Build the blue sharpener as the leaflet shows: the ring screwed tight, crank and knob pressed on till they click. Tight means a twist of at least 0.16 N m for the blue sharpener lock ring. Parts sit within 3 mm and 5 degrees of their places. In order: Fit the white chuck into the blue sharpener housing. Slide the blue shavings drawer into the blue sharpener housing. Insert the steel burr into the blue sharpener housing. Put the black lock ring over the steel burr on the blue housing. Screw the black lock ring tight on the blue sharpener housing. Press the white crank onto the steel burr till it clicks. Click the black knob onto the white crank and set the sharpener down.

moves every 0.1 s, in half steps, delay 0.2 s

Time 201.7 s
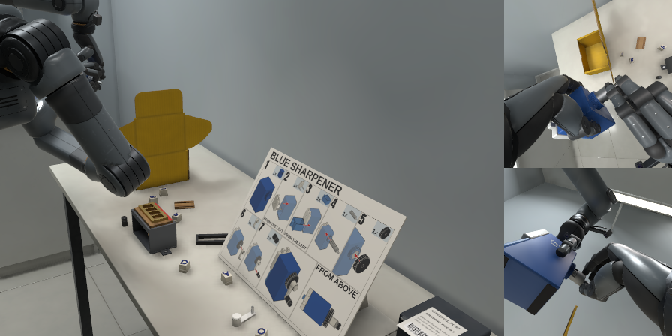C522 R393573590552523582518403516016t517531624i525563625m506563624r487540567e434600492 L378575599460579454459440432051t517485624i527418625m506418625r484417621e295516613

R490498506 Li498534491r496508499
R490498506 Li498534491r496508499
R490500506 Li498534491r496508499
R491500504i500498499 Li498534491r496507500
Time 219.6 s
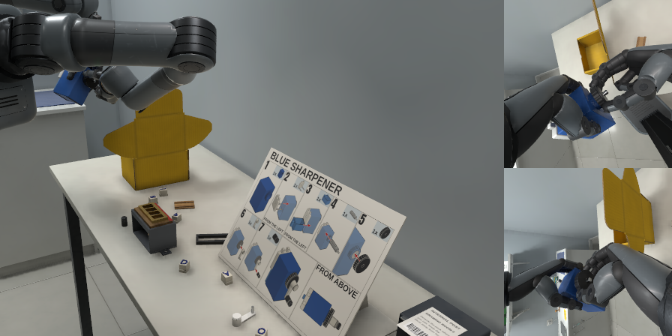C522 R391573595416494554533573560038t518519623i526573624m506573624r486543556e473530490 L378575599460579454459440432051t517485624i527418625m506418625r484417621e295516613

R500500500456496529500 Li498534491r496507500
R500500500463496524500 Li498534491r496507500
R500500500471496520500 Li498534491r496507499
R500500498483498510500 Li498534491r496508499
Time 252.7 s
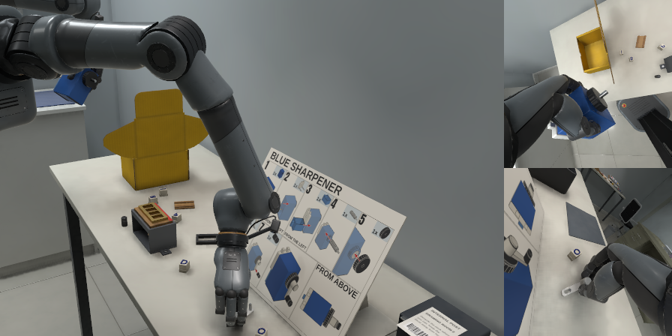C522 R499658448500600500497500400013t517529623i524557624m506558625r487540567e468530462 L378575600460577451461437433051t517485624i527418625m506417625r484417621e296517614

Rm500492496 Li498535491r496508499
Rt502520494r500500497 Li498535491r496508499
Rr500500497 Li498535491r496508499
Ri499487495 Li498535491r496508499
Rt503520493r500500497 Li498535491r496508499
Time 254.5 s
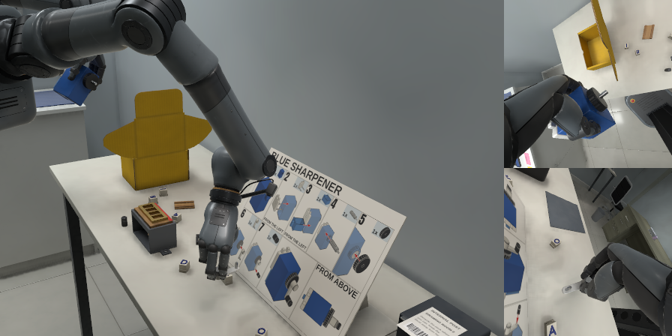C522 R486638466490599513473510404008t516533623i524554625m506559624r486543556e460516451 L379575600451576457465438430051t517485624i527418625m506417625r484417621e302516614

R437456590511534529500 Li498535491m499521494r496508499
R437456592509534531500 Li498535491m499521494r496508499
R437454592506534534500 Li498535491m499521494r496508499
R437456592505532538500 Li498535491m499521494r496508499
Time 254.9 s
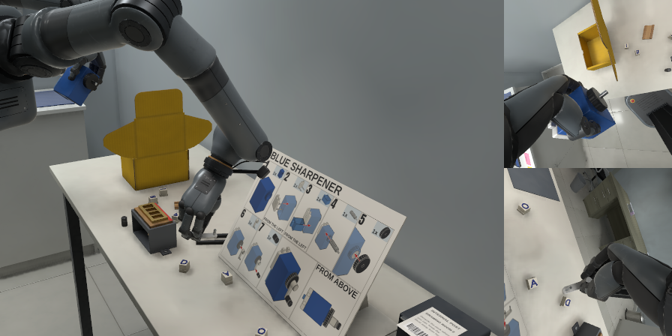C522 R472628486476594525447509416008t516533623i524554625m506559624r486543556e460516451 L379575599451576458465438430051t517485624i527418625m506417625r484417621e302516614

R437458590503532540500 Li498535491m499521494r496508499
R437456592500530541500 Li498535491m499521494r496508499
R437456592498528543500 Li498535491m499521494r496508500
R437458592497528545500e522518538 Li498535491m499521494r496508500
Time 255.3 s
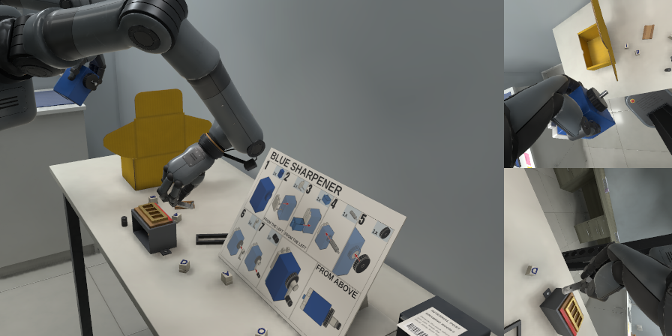C522 R458617506459584535428494431008t516533623i524554625m506559624r486543556e463518456 L379575600451576457465438430051t517485624i527418625m506417625r484417621e302516614

R437458592497526547500e522520544 Li498535491m499521494r496508500
R439458592495524548500e523522551 Li498535491m499521494r496508499
R437460592492522550500e521530548 Li498535491m499521494r496508499
R437460592492520551500e520534554 Li498535491m499521494r496508499
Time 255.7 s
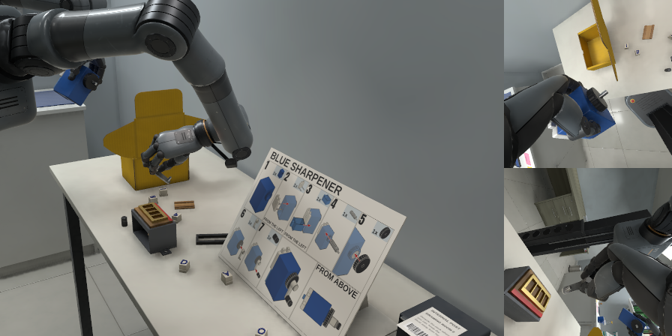C522 R443607527441568543423467446008t516533623i524554625m506559624r486543556e468523465 L379575599451576458465438430051t517485624i527418625m506417625r484417621e302516614

R435460591491518553500e517540556 Li498535491m499521494r496508499
R435460591489516553500e515542559 Li498535491m499521494r496508499
R435460591489516555500 Li498535491m499521494r496508499
R434460593489514555500 Li498535491m499521494r496508499
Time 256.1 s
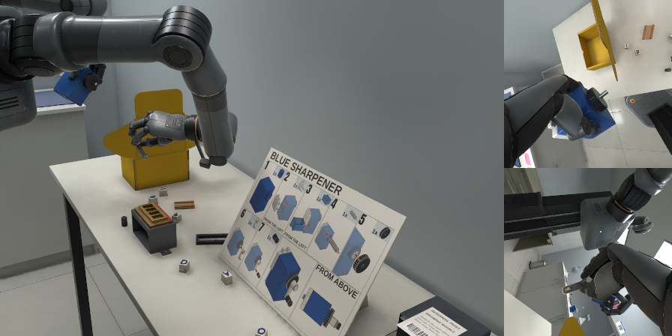C522 R429597547425544549435435459008t516533623i524554625m506559624r486543556e472531477 L379575599451576458465438430051t517485624i527418625m506417625r484417621e302516614

R432462593488512557500 Li498535491m499521494r496508499
R432462593488508557500 Li498535491m499521494r496508499
R433462591488506559500e487562579 Li498535491m499521494r496508499
R439466584489506555500e482556576 L500498500i498535491m499521494r496508500
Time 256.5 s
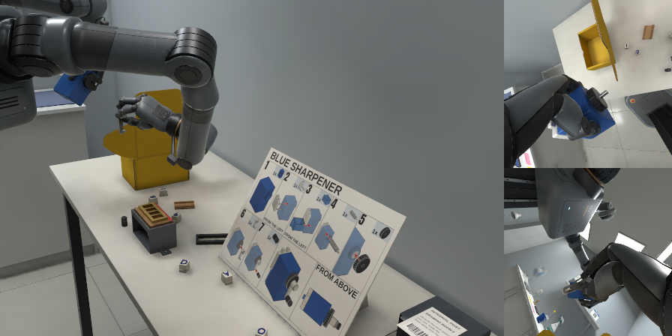C522 R415587567416515553465411470008t516533623i524554625m506559624r486543556e472543492 L379575600451576458465438430051t517485624i527418625m506417625r484417621e302516614

R443470575491506547500 Li498535491m499521494r496508500
R456478555494504535500t505527489i499484492 Li498535491m499521494r496508500
R471486536494502523500 Li498535491m499521494r496508499
R486494517497502514500 Li498535491m499521494r496508499
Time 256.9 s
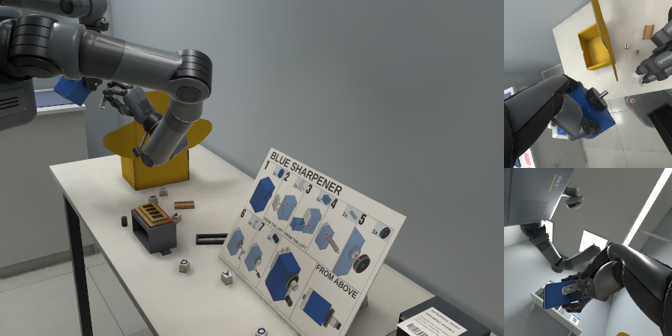C522 R403578585417487555501403477008t516533623i524554625m506559624r486543556e468554506 L379576600451576457465438430051t517485624i527418625m506417625r484417621e302516614

Li498535491m499521494r496508499
Li498535491m499521494r496508499
Li498535491m499521494r496508499
Li498535491m499521494r496508499
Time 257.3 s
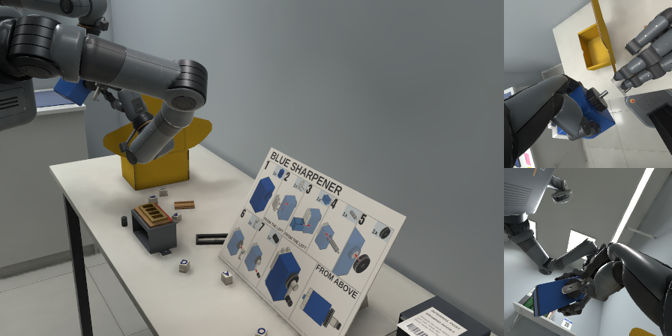C522 R400577588419480556509403479007t517533623i524554624m506559624r486543556e467556508 L379575600451576458465438430051t517485624i527418625m506417625r484417621e302516614

Li498535491m499521494r496508499
R498500500 Li498535491m499521494r496508499
R494500501500500502500 Li498535491m499521494r496508499
R489502502501500504500 Li498535491m499521494r496508499
R489502503501500504500 Li498535491m499521494r496508500
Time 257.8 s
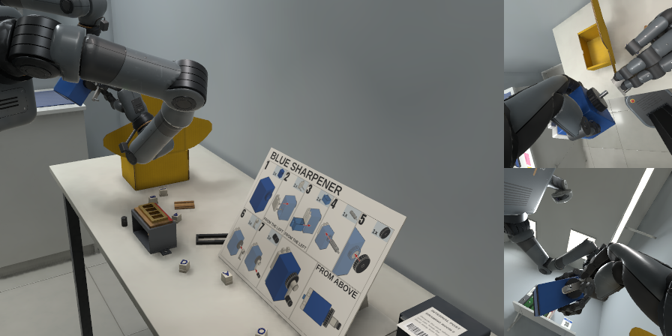C522 R400577588419480556509403479007t517533623i524554624m506559624r486543556e467557508 L379575600451576457465438430051t517485624i527418625m506417625r484417621e302516614

R489500503501500504500 Li498535491m499521494r496508500
R489500503501500504500 Li498535491m499521494r496508500
R489500503499500504500 Li498535491m499521494r496508499
R491498502500500502500 Li498535491m499521494r496508499
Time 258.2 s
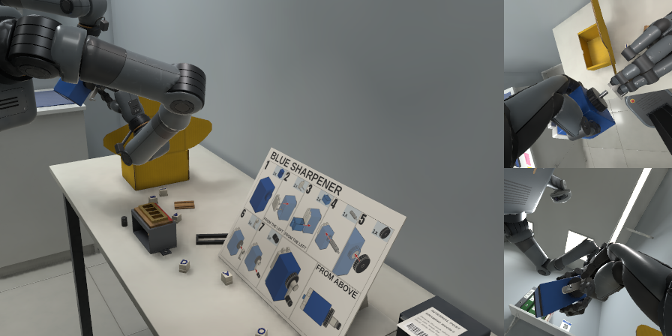C522 R397577589420477556513403478007t517533623i524554624m506559624r486543556e465559509 L379575600451576457465438430051t517485624i527418625m506417625r484417621e302516614

R493498502 Li498535491m499521494r496508499
R493498504 Li498535491m499521494r496508499
R493498504 Li498535491m499521494r496508499
R491498504 Li498535491m499521494r496508499
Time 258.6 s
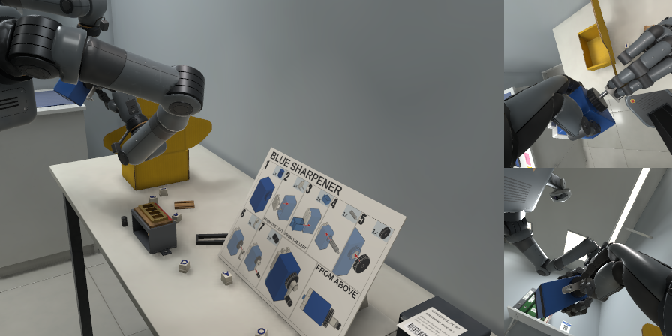C522 R396577590420476556514403478007t517533623i524554624m506559624r486543556e464560510 L379575600451576457465438430051t517485624i527418625m506417625r484417621e302516614

R491498504 Li498535491m499521494r496508499
R491498504 Li498535491m499521494r496508499
R493498504 Li498535491m499521494r496508499
R493496504 Li498535491m499521494r496508499
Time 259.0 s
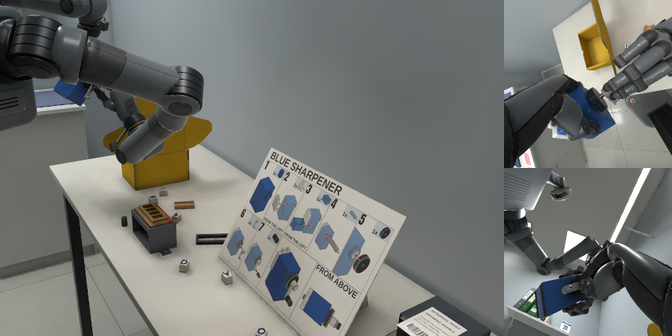C522 R394576591420476556514403479007t517533623i524554624m506559624r486543556e464560511 L379576600451576457465438430051t517485624i527418625m506417625r484417621e302516614

R491496504 Li498535491m499521494r496508500
R491498504 Li498535491m499521494r496508500
R491498502 Li498535491m499521494r496508500
R500500498 L500498498i498535491m499521494r496508499
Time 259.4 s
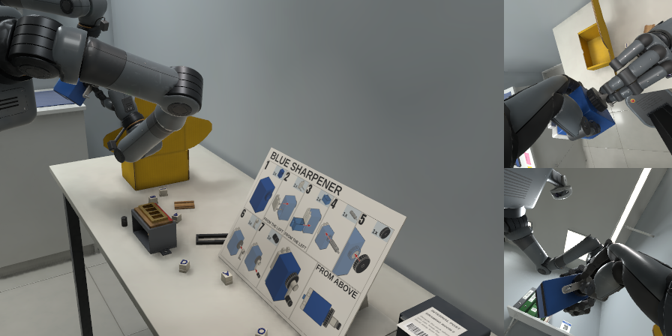C522 R392576592420477556514403479007t517533623i524554624m506559624r486543556e464561512 L379576600451576457465438430051t517485624i527418625m506417625r484417621e302516614

Li498534491m499521494r496508499
Li498535491m499521494r496508499
Li498535491m499521494r496508499
Li498535491m499521494r496508499
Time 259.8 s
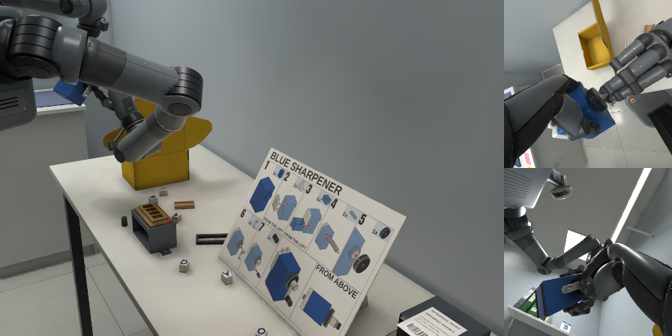C522 R393576592420477556513403479007t517533623i524554624m506559624r486543556e464561512 L379576600451576457465438430051t517485624i527418625m506417625r484417621e302516614

Li498535491m499521494r496508499
R496498499e495494505 Li498535491m499521494r496508499e501490502
R491498502 Li498535491m499521494r496508499
R488500505 Li498534491m499521494r496508499
R484500506 Li498534491m499521494r496508500
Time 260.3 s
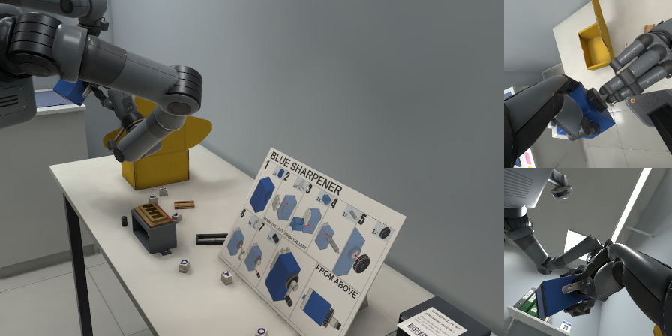C522 R392576593420477556514403479007t517533623i524554624m506559624r486543556e463560512 L378575600451576458465438429051t516485624i527418625m506417625r484417621e302515614

R482496508 Li498535491m499521494r496508500
R479496509t505525490 Li498534491m499521494r496508499
R479496509 Lt510446477i498534491m499521494r496508499
R482496508t503526489i499485494 Lt509446476i497536490m500521495r501509499
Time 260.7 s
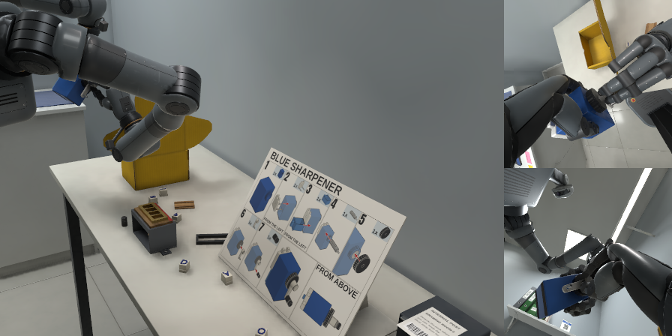C522 R391576594420477556513403479007t517534623i524554624m506560624r486543556e462561513 L378576600451576457466438429051t514485623i527418625m506417625r484416621e301515614

hold
hold
hold
R491498502 Lr501509499
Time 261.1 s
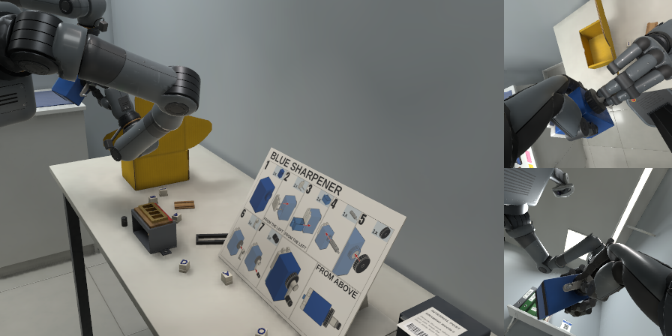C522 R390576594420477556513403479007t516535622i524556625m506561625r486543556e462561514 L377576600451576457466438429050t512484623i527418625m506416625r484415621e301515614

R496498499
R500498498
R502500499
R503500497
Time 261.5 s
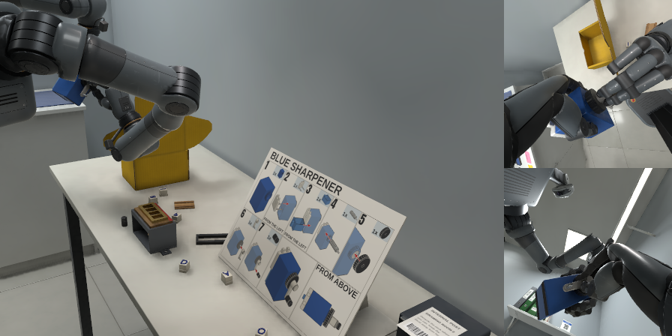C522 R391576593420477556513403479007t516535622i524555625m506561625r486543556e462561513 L378576600451576457466438429051t512484623i527418625m506416625r484415621e301515614

R505500495
R510502494
R510502492
hold
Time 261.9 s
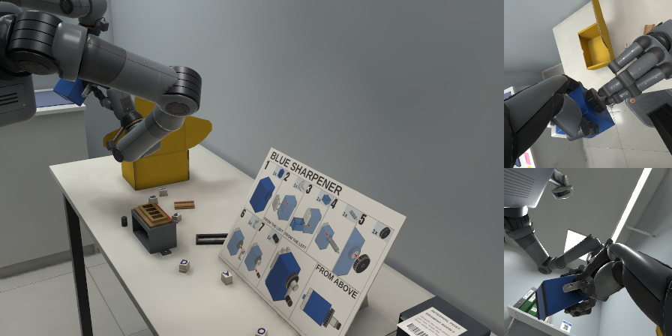C522 R392576592420477556513403479007t516535622i524555625m506561625r486543556e463561512 L379576600451576457465438430051t515484623i527418625m506417625r484416621e302515614

R507500498 Lt506446476
hold
R505500497
Rt503520493i499489496m500489496
R502500499t501507498i500496499m500496499
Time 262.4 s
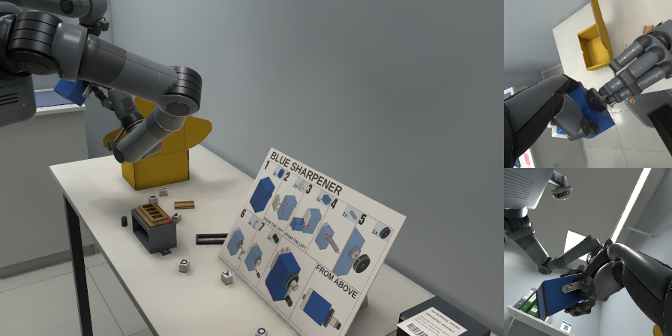C522 R393576592420476555514403479007t516535623i524555625m506561625r486543556e463561512 L379576599452576457465438430051t515485623i527418625m506417625r484416621e302515614

Rt500499500i500501500m500501500
R502500499t500499500 Lt506446476
Rt500498499i500501499m500502499
Ri500502499m500502499
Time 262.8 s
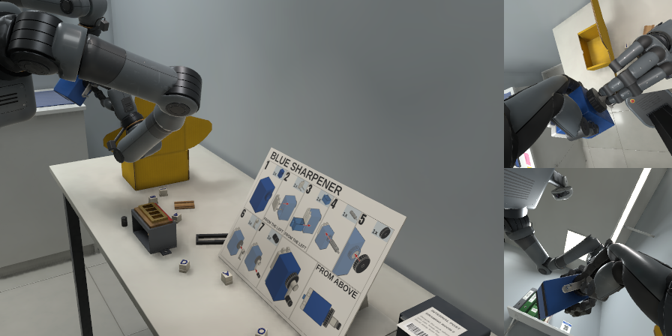C522 R392576592420476555514403479010t516533623i524557626m506562625r486543556e463561512 L379576600451576457465438430051t514484623i527418625m506417625r484416621e302515614

Rt500495500i501506499m500505499r500499502
Rt500489501i502516499m500511499r500498505
Rt500489501i502519499m500513500r500497506
R507502496m500507500r500498507
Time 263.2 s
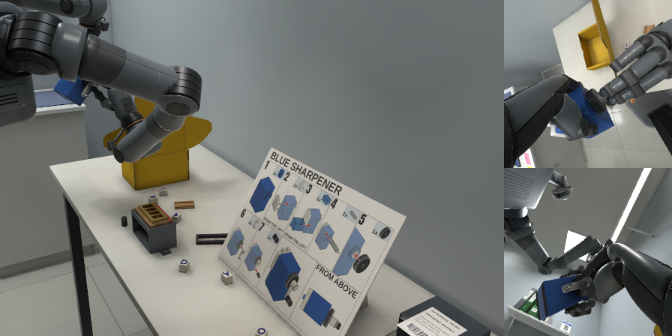C522 R393576592420476556514403479018t516530622i525562625m506566624r486543557e463561512 L379576600451576457465438430050t511484623i527418625m506416625r484415621e302515614

R515502489i500504500m500501500r500499505
R528502478501498496500i500497500r500500504e512484484
R543500467500496490500m500499500e520468476
R561494453501490480500e529446464
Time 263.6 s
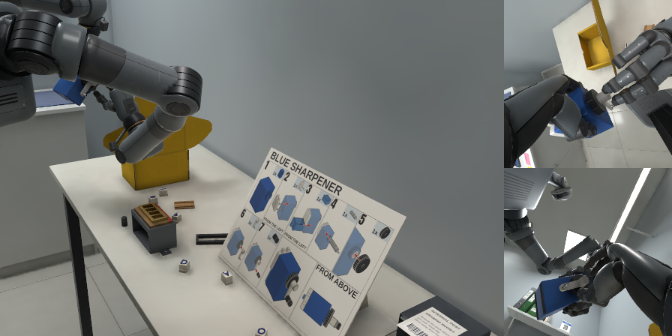C522 R395577590420477555513403479039t516520623i526577624m506575624r487540565e464559510 L379576600451576457465438430050t510485623i527419625m506416625r484414621e302515614

R572490439502484467500r500500501
R580490431503476455500
R581494427503472445500
R573506429504470439500
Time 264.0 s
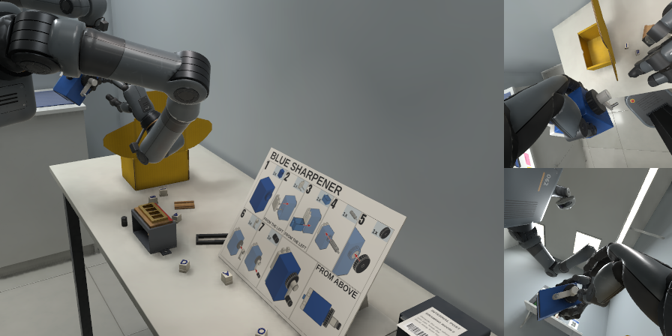C522 R409576579413493548496402479038t516520623i526574624m506574624r487540566e471545499 L379576600451576457465438430050t510485623i527419625m506416625r484414621e302515614

R563518433503468437500
R550532438503466435500e502444482
R538548445503466435500
R523562454503466435500
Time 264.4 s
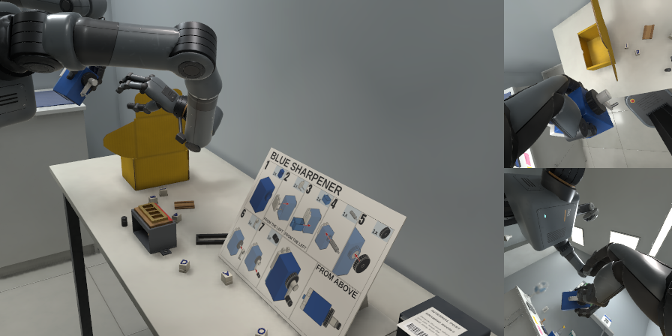C522 R424580563410534529459414472038t516520623i526574624m506574624r487540567e473531491 L379576600451576457465438430050t510485623i527419625m506416625r484414621e302515614

R510576459503468435500
R498590467503468435500
R486600472503468437500
R476608480502470441500e495496546 Lt512446476
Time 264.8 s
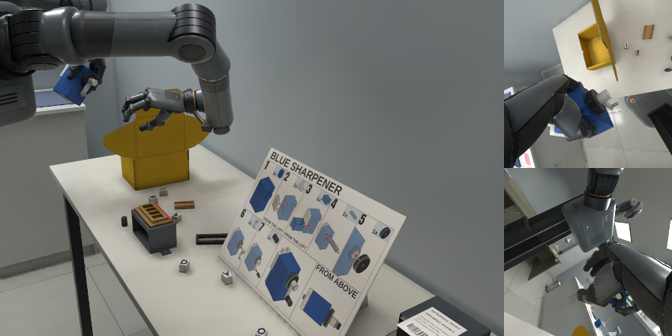C522 R429596553432573511431442457038t516520623i526574624m506574624r487540567e472526492 L379576600451576457465438430050t510485623i527419625m506416625r484414621e302515614

R468612486503474443500e492504560
R461612493502476449500e490512568
R456610496503478453500
R457600498504480460500
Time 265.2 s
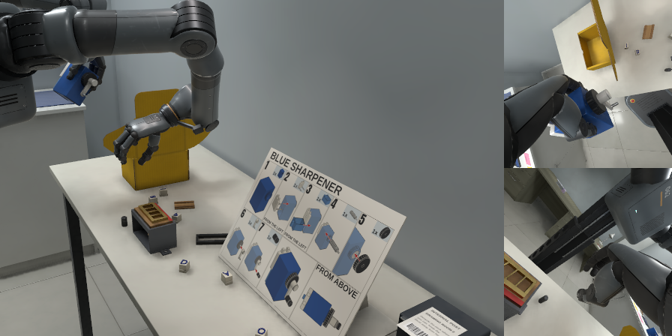C522 R424621549468595501424475440038t516520623i526574624m506574624r487540567e471528504 L379576600451576458465438430050t510485623i527419625m506416625r484414621e302515614

R461586501502484467500
R470562503501490478500
R479538501501494486500
R490518500
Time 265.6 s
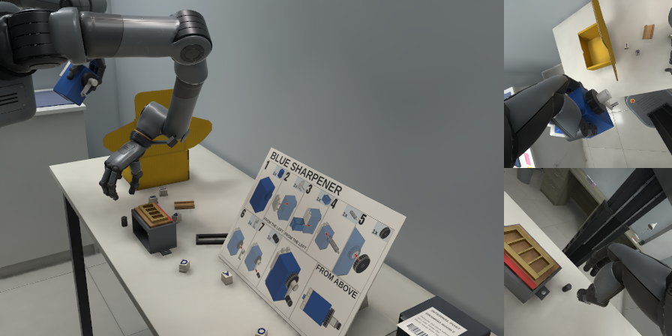C522 R416643549496600499429496430038t516520623i526574624m506574624r487540567e465534521 L379576600451576457465438430050t511485623i527419625m506416625r484414621e302515614

hold
hold
hold
R503506497
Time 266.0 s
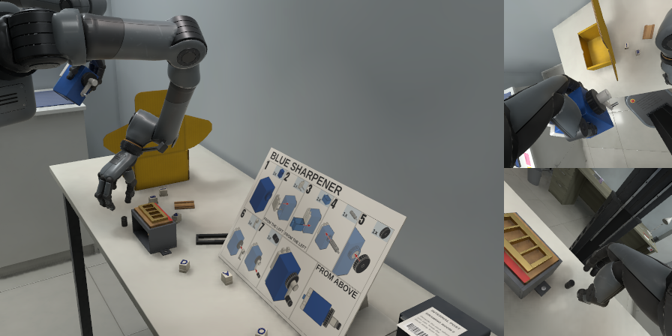C522 R415646549500600500430500428038t516520623i526574624m506574624r487540567e464536523 L379576600451576457465438430050t511485623i527419625m506416625r484414621e302515614

R507514496t501502500i500499500m500498500
R512524493t501504500i500497500m500496500
R514532491m500496500
R510536492i500497500
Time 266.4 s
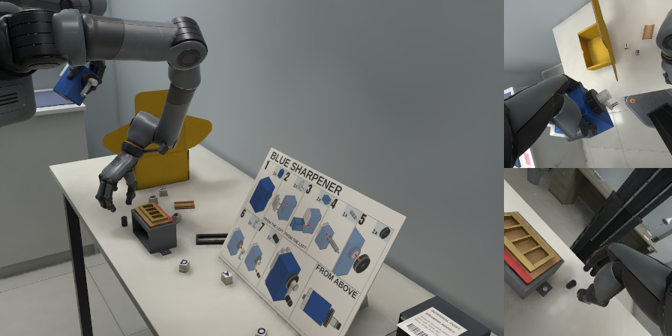C522 R416648548500600500430500428037t517521623i526573624m506573624r487540567e464538522 L379576600451576457465438430050t511485623i527419625m506416625r484414621e302515614

R506534493t500502500i500500501
R503524497t501511498i500496500m500495499r500500498
R500514498t500501500i500501500m500499500r500500501
R500506500t500510498i500494499m500495499r500500499
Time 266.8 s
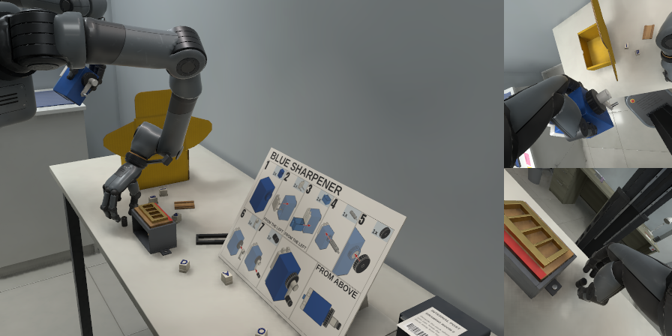C522 R418656547500600500430500429030t517524623i526571625m506570624r487540567e463543523 L379576600451576457465438430050t511485623i527419625m506416625r484414621e302515614

R500502500t499495501i500501500m500502501r500500501
Lt512446476
Rt500497502i500500501m500499501
Rt500503500i500497500m500495500
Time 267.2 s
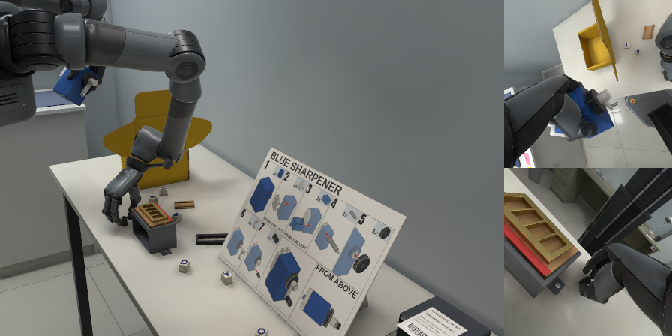C522 R418657547500600500430500428022t517529623i525568624m506567624r487540566e463543523 L379576600451576457465438430050t511485623i527419625m506416625r484414621e302515614

Rt500505500
Rt500505500i500495500m500495500
Rt500504500m500495500
Rt500504500i500496500m500495500
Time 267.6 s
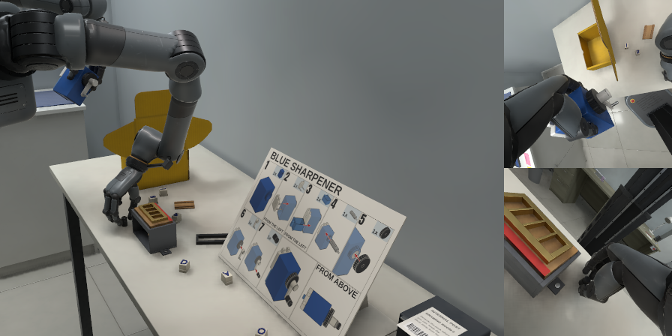C522 R418657547500600500430500428019t517530623i525566624m506564624r487540567e463543523 L379576600451576457465438430051t512485623i527419625m506417625r484415621e302515614

Rt500504500i500495500m500495500
Rt500504500i500495500m500495500
Rt500499500i500495500m500500499
Rt500501500i500499500m500499500
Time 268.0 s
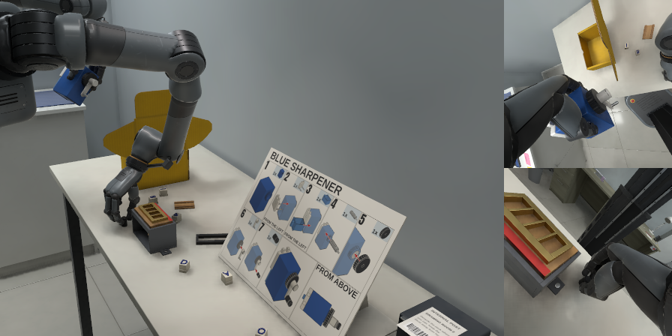C522 R418657547500600500430500428011t517533624i525561625m506559625r487540567e463543523 L379576600451576457465438430051t512485623i527419625m506417625r484415621e302515614

Rt501512496i500496498m500494497r500500499
Rt502523492i499492497m500490496r500500497
Rm500490495
Ri499490497r500500497
